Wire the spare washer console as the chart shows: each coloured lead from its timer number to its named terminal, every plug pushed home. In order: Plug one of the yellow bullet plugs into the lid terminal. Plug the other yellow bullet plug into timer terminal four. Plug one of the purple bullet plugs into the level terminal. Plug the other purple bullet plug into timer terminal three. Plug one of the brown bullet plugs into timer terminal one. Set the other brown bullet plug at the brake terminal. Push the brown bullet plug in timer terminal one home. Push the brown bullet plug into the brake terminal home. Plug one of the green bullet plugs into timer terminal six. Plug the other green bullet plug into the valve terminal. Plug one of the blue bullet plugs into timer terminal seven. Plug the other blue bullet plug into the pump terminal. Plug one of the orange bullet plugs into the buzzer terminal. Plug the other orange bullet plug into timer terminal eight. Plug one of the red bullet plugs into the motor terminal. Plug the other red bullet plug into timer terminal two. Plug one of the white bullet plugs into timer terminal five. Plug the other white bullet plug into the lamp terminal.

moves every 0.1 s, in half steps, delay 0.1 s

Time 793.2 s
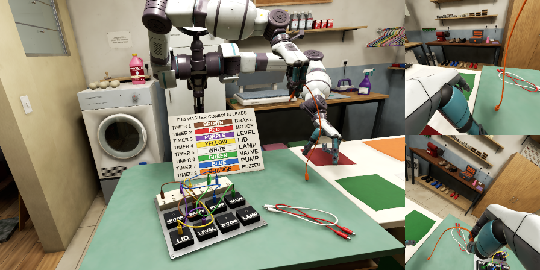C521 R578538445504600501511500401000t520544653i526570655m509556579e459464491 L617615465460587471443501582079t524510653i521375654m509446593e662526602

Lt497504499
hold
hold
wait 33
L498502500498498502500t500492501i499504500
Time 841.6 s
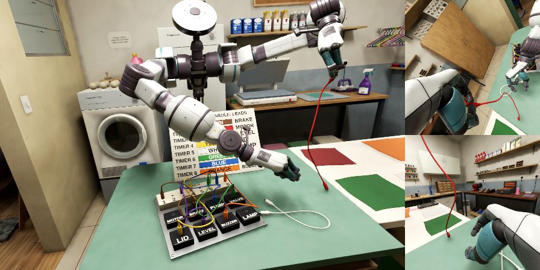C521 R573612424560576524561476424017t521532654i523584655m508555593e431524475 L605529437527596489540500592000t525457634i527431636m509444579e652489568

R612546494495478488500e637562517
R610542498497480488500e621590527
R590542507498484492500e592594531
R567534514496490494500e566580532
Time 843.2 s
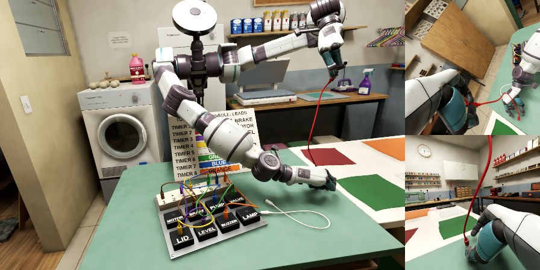C521 R606627429562571533572466439017t521532654i523584655m508555593e470549483 L605529437527596489540500592000t525457634i527431636m509444579e652489568

R506500506t500506500i500495500
R511500513498500498500t500507500i500494500e494516502
R513502515496500498500t500506500i500494500e492522504
R511502513t500506500i501494500e494518504
R510498509t500505500i501494500e498508502
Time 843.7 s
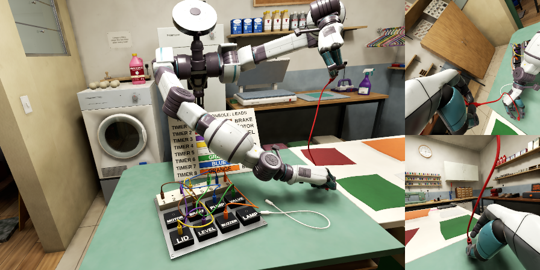C521 R607627431562571532571465439008t521538654i523579655m508555593e469551483 L605529437527596489540500592000t525457634i527431636m509444579e652489568

Rt500506500i501494500e498504500
R500500500t500506500i501494500
Rt500504499i500496499
Rt501511496i502488496m500500497
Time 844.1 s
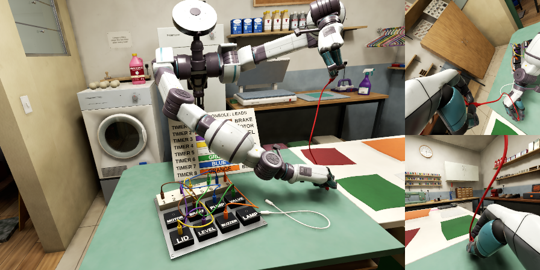C521 R609627432563571532571465439000t522543654i524573656m508555593e469552483 L605529437527596489540500592000t525457634i527431636m509444579e652490568

Rt502519493i503481493m500499496
Rt502521492i503480492
Rt502522493i503479492m500500496
Rt503521493m500500496
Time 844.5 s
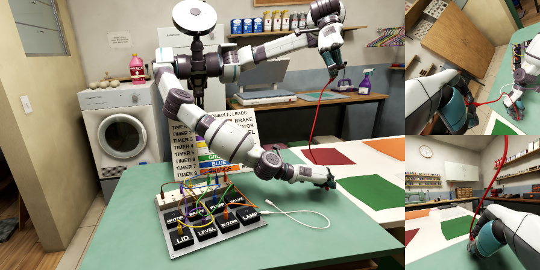C521 R609627432563571532571465439000t521545653i524572655m508554590e469552483 L605529437527596489540500592000t525457634i527431636m509444579e652489568

Ri504479492m500500496
Rm500500496
hold
Rm500500496
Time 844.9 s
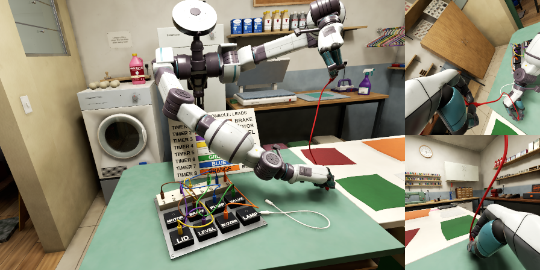C521 R609627432563571532571465439000t521545653i525572655m508554585e469552483 L605529437527596489540500592000t525457634i527431636m509444579e652489568

hold
Rm500500497
Rm500501498
L502502500
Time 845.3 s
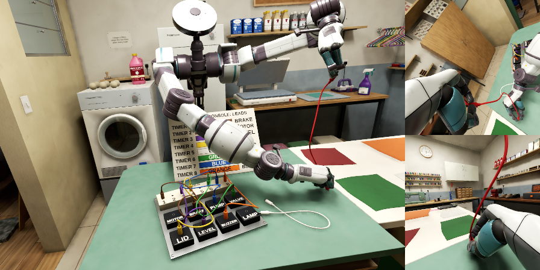C521 R609627432563571532571465439000t521545653i525572655m508555580e469552483 L605529437527596489540500592000t525457634i527431636m509444579e652489568

R498496500 L506512500500498502500
R498492500 L514528501502498504500
R494484498e482498495 L528554502504498508500
R490474497e472494493 L542578502505496512500
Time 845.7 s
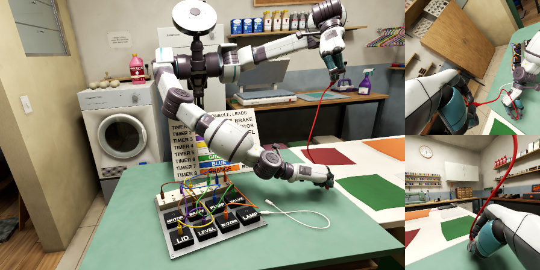C521 R608626432563571532571465439000t521545653i525572655m508555579e469552483 L607533437525596490539500592000t525457634i527431636m509444579e652491569

R482458497t505521493m500501499e461478486 L548598503507494516500i502509494
R476440499498502500500e453456479 L548604503507494516500i502508494
R466426500498506504500e443430473 L540610504505496516500
R462414506498508508500 L532612504503496514500
